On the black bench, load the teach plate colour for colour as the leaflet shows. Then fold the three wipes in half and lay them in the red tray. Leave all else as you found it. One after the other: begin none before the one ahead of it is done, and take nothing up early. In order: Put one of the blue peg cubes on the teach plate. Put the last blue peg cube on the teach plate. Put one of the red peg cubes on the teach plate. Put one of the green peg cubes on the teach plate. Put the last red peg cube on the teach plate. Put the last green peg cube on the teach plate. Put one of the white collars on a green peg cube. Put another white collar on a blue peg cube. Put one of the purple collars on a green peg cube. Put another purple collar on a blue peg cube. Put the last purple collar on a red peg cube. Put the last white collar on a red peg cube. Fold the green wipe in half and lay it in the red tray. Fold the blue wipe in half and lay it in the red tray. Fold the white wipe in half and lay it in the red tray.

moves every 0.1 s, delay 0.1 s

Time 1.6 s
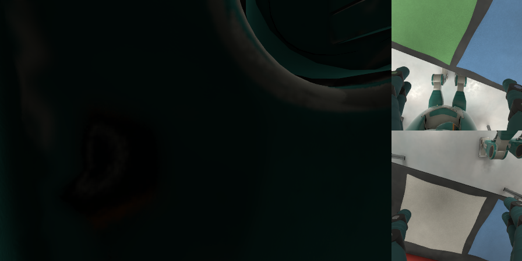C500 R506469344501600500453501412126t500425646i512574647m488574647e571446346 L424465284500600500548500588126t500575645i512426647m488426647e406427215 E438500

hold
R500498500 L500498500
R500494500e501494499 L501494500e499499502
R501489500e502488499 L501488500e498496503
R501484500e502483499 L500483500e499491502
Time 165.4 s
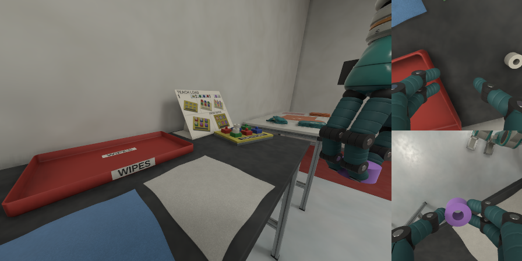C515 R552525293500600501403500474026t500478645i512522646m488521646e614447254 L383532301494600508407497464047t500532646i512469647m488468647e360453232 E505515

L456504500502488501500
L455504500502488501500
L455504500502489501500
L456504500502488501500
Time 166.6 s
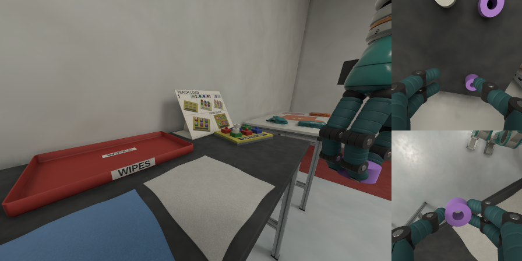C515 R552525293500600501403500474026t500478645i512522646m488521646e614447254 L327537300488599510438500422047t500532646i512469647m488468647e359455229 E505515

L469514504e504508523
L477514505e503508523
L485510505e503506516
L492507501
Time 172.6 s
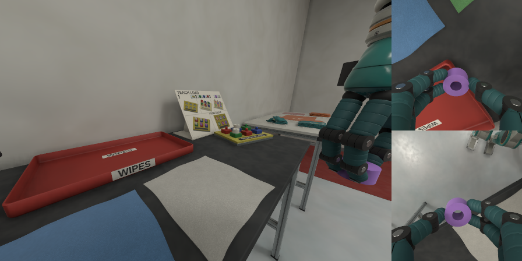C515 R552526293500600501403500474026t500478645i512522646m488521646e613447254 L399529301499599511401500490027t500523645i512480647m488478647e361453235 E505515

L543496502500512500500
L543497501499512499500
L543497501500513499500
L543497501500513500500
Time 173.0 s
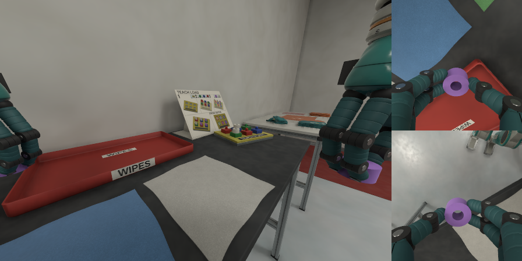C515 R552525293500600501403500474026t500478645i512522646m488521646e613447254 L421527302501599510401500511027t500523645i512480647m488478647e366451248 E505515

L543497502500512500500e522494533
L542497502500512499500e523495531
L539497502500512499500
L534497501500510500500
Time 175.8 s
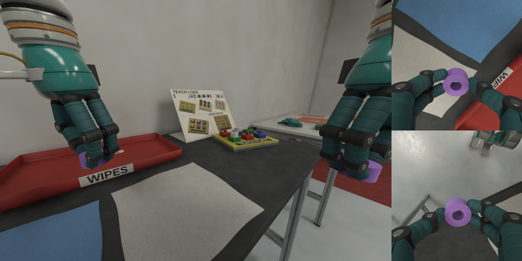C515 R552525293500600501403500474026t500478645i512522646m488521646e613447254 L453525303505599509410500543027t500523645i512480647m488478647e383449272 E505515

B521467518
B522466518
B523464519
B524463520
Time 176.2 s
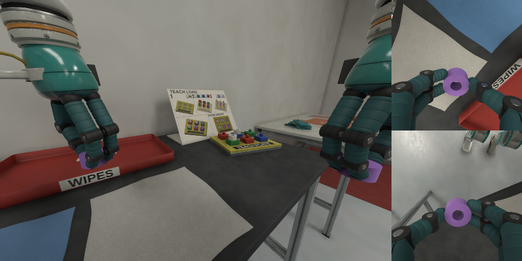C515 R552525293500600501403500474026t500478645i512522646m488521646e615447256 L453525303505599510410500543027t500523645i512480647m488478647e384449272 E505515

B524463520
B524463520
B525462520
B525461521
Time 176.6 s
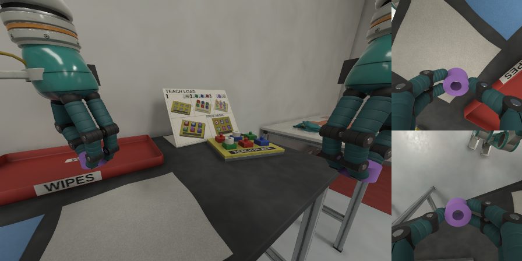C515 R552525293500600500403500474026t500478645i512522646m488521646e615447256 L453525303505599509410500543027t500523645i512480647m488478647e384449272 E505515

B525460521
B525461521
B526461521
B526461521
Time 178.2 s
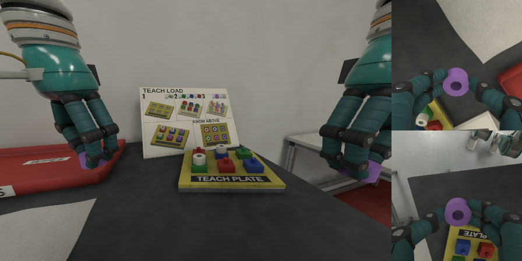C515 R552525293500600500403500474026t500478645i512522646m488521646e613447254 L453525303505599509410500543027t500523645i512480647m488478647e382449272 E505515

B517473514
B516475514
B514477513
B513479511
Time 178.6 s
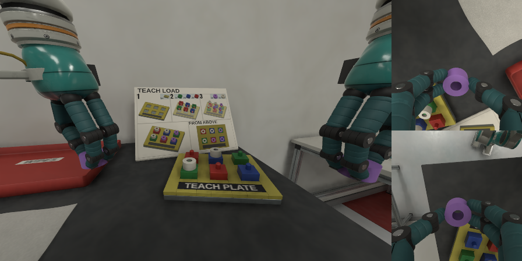C515 R552525293500600501403500474026t500478645i512522646m488521646e615447255 L453525303505599509410500543027t500523645i512480647m488478647e384449272 E505515

B512481510
B511483509
B510485508
B508487507
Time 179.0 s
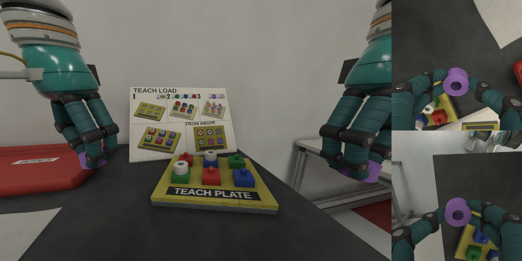C515 R552525293500600501403500474026t500478645i512522646m488521646e613447254 L453525303505599509410500543027t500523645i512480647m488478647e383449272 E505515

B506489506
B505492504
B504494503
B503496502
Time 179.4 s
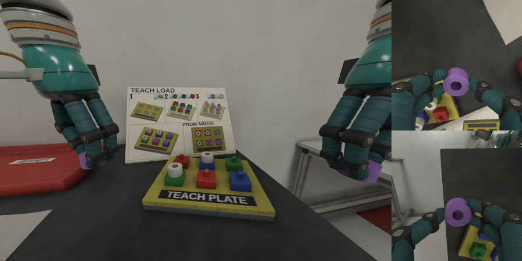C515 R552525293500600501403500474026t500478645i512522646m488521646e613447254 L453525303505599509410500543027t500523645i512480647m488478647e382449272 E505515

hold
hold
hold
hold
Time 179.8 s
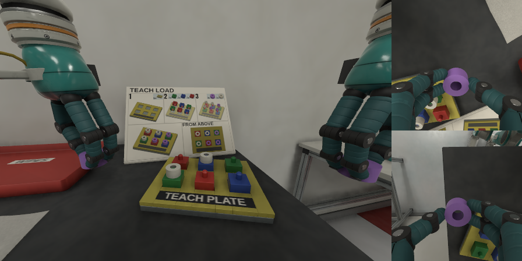C515 R552525293500600500403500474026t500478645i512522646m488521646e613447254 L453525303505599509410500543027t500523645i512480647m488478647e383449272 E505515

hold
R497501507500501500500
R492502514500503500500
R486503521500505500500
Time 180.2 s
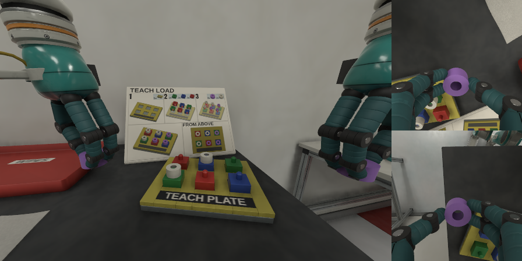C515 R552525295500600501403500475026t500478645i512522646m488521646e613447255 L453525303505599509410500543027t500523645i512480647m488478647e383449272 E505515

R483504527500506500500
R482505530500506500500
R482505530500507500500
R482504530500507501500
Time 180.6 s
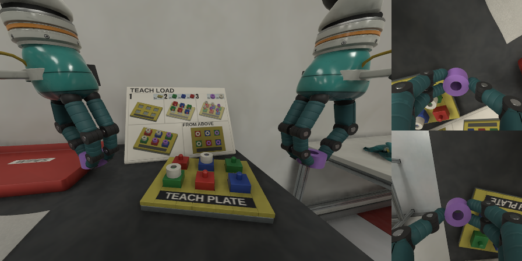C515 R546527304500600500402500482026t500478645i512522646m488521646e605449264 L453525303505599509410500543027t500523645i512480647m488478647e383449272 E505515

R482504530500506501500
R482504531500506500500m500488496
R482504530500506500500
R482505530501507500500
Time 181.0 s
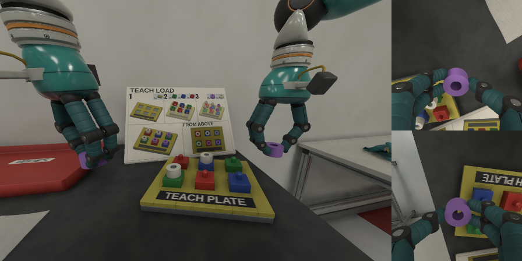C515 R538529317500600500400500492026t500478645i512522646m488521646e594452273 L453525303505599509410500543027t500523645i512480647m488478647e383449272 E505515

R482505530501507500500
R483505530500507500500
R483506529500507500500
R486511523501505500500
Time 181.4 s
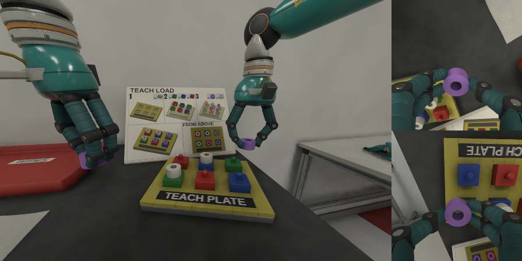C515 R529531332500600499400500504026t500478645i512522646m488521646e581457281 L453525303505599509410500543027t500523645i512480647m488478647e383449272 E505515

R490516516501503500500
R496517509
R499514503
R500508500
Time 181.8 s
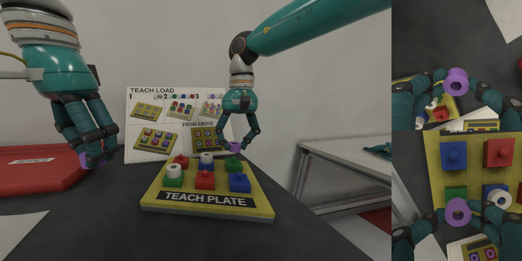C515 R524537340500600500400500509026t500478645i512522646m488521646e573462285 L453525303505599509410500543027t500523645i512480647m488478647e383449272 E505515

hold
hold
R501502499
R501505498
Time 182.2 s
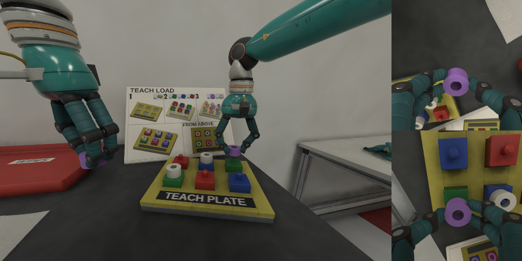C515 R524539340500600500400500509026t500478645i512522646m488521646e573463285 L453525303505599509410500543027t500523645i512480647m488478647e383449272 E505515

R501506499
R500505500
R500505500
R500505500
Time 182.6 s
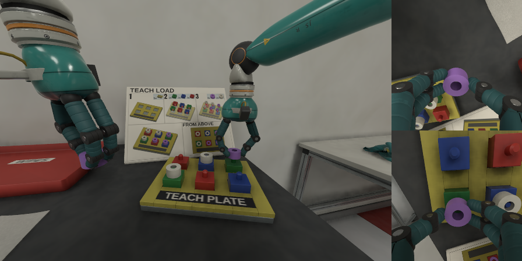C515 R525542339500600500400500509026t500478645i512522646m488521646e573464285 L453525303505599509410500543027t500523645i512480647m488478647e383449272 E505515

R500504500
R500504500
R500505500
R500505500
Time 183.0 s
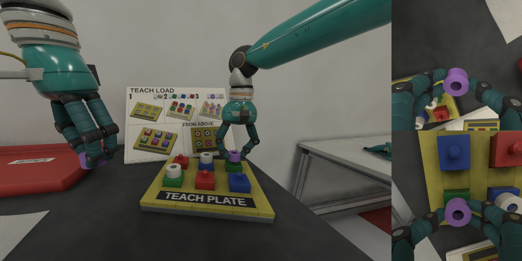C515 R525544339500600500400500509026t500478645i512522646m488521646e573465285 L453525303505599509410500543027t500523645i512480647m488478647e383449272 E505515

R500504500
R500504500
R500504500
R500503500
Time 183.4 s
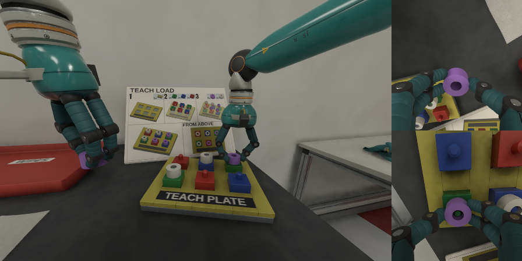C515 R525546339500600500400500509026t500478645i512522646m488521646e573466285 L453525303505599509410500543027t500523645i512480647m488478647e383449272 E505515

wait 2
Rt500508497i500493498m500494498
Rt500499500i500499500m500499500
Rt500499500i500502500m500501500
Rt500498500i500503500m500503500
Rt500497500i500504500m500504500
Rt500494500i500506500m500506500
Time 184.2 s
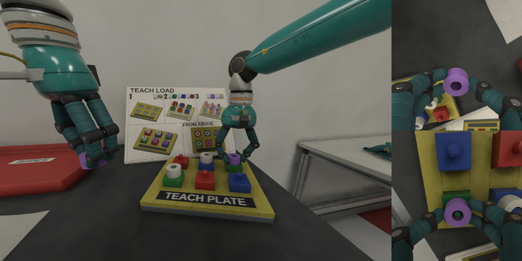C515 R525546339500600500400500509031t500476645i512524646m488523646e573467285 L453525303505599509410501543027t500523645i512480647m488478647e383449272 E505515

hold
Rt500496500
Rm500502500
hold
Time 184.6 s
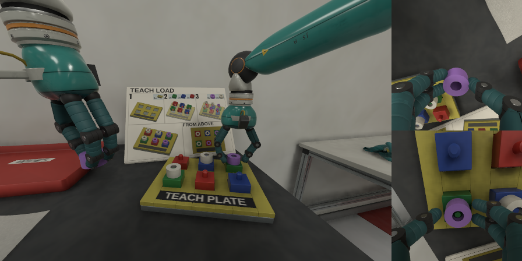C515 R525546339500600500400500509043t500469645i512530646m488529646e573467285 L453525303505599509410500543027t500523645i512480647m488478647e383449272 E505515

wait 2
R500492500 L507501502
R500482500 L516502504
R501471500 L525502505
R502466497 L531503507
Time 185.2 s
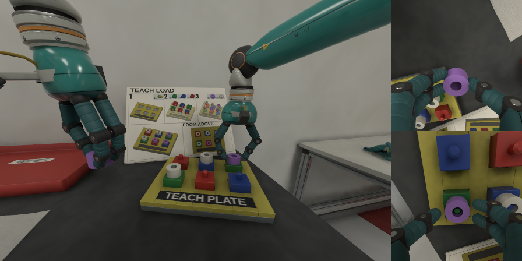C515 R525542340500600500400500509043t500469645i512530646m488529646e573465285 L456525304505599509410501543027t500523645i512480647m488478647e386449275 E505515

R508468491500498500500 L533503508
R516476483500496500500e523479489 L534503508
R523487477500495500500e530483485 L534503507
R526494473500495500500 L534503508
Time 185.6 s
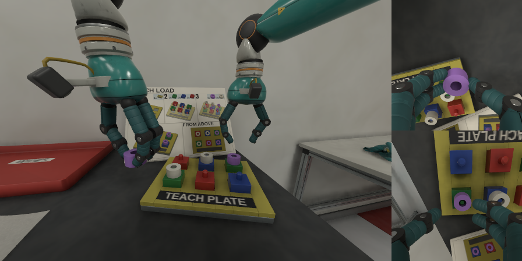C515 R528529336500600501400500506043t500469645i512530646m488529646e579456281 L470526308505599509410501543027t500523645i512480647m488478647e398451284 E505515

R527497472499494500500 L534503508501499500500
R527499471499494500500 L534505508
R527498472500494500500 L534503508e534501512
R527498472500494500500 L533503508e534501509
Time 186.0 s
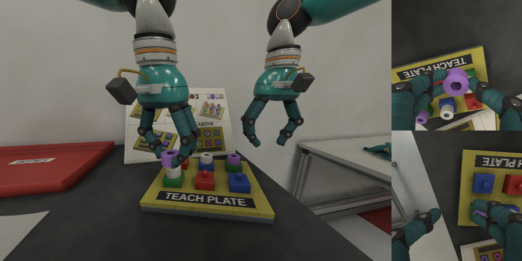C515 R539528325500600500400500498043t500469645i512530646m488529646e594452273 L484528311505599509409500542027t500523645i512480647m488478647e412453291 E505515

R527498472499494500500 L533503507
R527497473499494500500 L534502508
R527500472499495499500 L533505508
R527498472500495499500 L534504508
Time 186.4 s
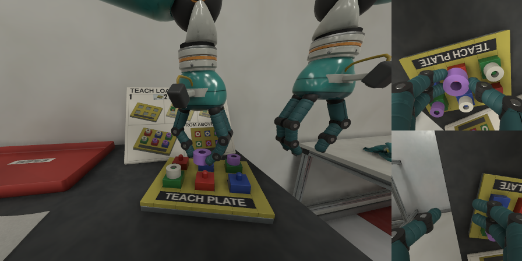C515 R552527311499600500401499488043t500469645i512530646m488529646e607450262 L501530315505599509409500542027t500523645i512480647m488478647e427454295 E505515

R527497472500494500500 L534503508501500500500
R527498472500494500500 L532504508
R525498475500495500500 L526510506
R522498478499495499500 L519516504
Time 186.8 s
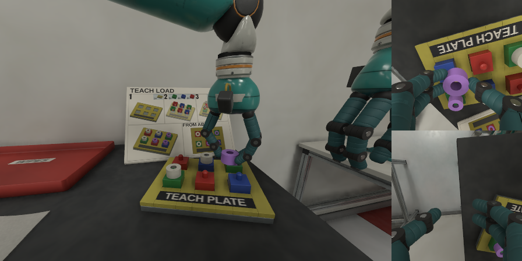C515 R562526300500600500402500481043t500469645i512530646m488529646e618449249 L514531318504599509409500542027t500523645i512480647m488478647e442458296 E505515

R517499483499496499500 L509517503
R512500488 L502514501
R506500493500499500500 L500507500
L500502500
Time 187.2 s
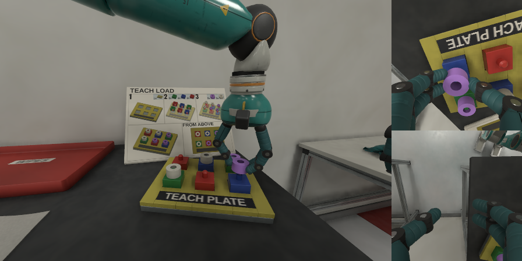C515 R572525291500600500403500474043t500469645i512530646m488529646e624449239 L520538320504599509409500542027t500523645i512480647m488478647e448462296 E505515

L500500500
hold
hold
L501501502
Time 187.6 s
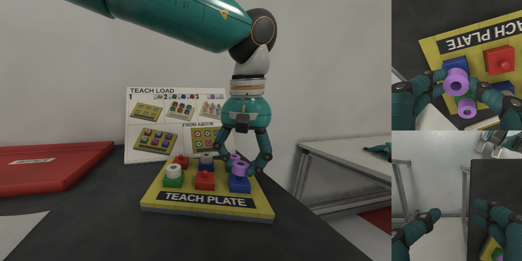C515 R572525290500600500404500474043t500469645i512530646m488529646e624449238 L520539319505599510409500542027t500523645i512480647m488478647e448463296 E505515

L501503504
L501504503
L501504501
L500504500
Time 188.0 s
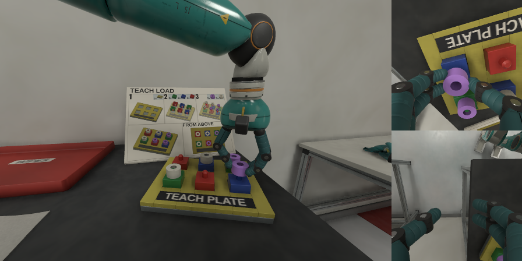C515 R572525290500600500404500474043t500469645i512530646m488529646e624449238 L521540321505599510409500542027t500523645i512480647m488478647e448463296 E505515

L500504500
L500504500
L500504500
L500504500
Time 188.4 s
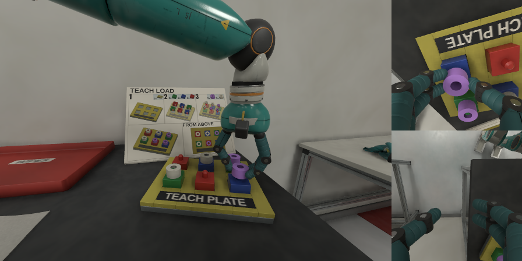C515 R572525290500600500404500474043t500469645i512530646m488529646e624449238 L521541321505599510409500542027t500523645i512480647m488478647e449464296 E505515

L500505500
L500505500
L500504500
L500503500
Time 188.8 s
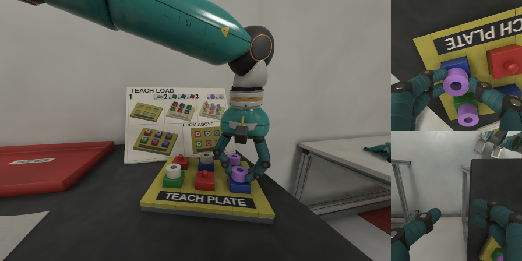C515 R572525290500600500404500474043t500469645i512530646m488529646e624449238 L521543321505599510409500542027t500523645i512480647m488478647e449466296 E505515

L500503500
hold
R500500500
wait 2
Lt500491497i500506498m500507498
Lt500501500i500501500m500501500
Lt500501500i500499500m500499500
Lt500502500i500497500m500497500
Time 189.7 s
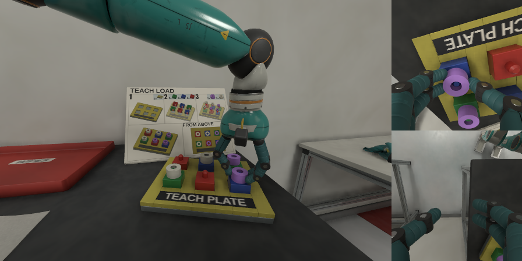C515 R572525290500600500404500474043t500469645i512530646m488529646e624449238 L521544321505599510409500542029t500524645i512479647m488478647e449466296 E505515

Lt500503500i500496500m500496500
Lt500506500i500492500m500493500
Li500491500m500495500
Li500491500
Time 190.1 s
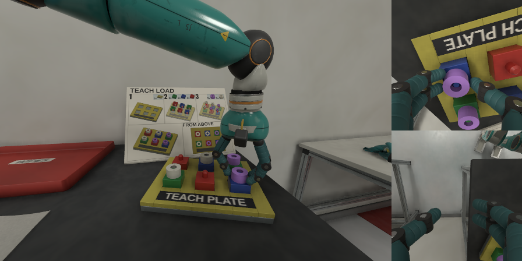C515 R572525290500600500404500474043t500469645i512530646m488529646e624449238 L521545321505599510409500542037t500528645i512475646m488473647e449466296 E505515

Li500495500
Li500499500
Li500502500
hold
Li500502500
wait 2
Rt500498500i500502500m500502500 L500491500t500501500i500499500m500498500
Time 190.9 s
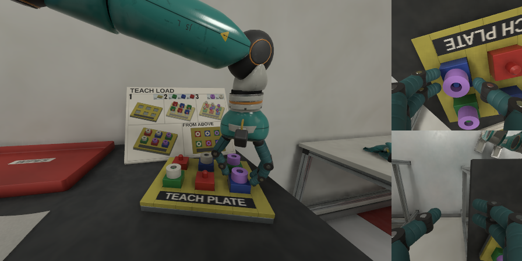C515 R572525290500600500404500474043t500469645i512530646m488529646e624449238 L521545321505599510409500542044t500531645i512470647m488470647e449466296 E505515

L500479500
L499467500t500501500
L495462499
L483467496499500501500
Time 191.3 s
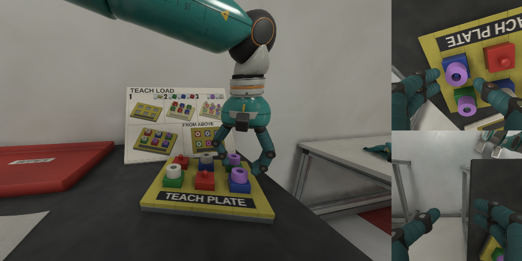C515 R572525290500600500404500474046t500468645i512531646m488531646e624449238 L521536321505599510409500542046t500532645i512469647m488469647e448462296 E505515

L469479492498500501500
L461490490498500501500
L458496489498500501500
L457499489497500501500
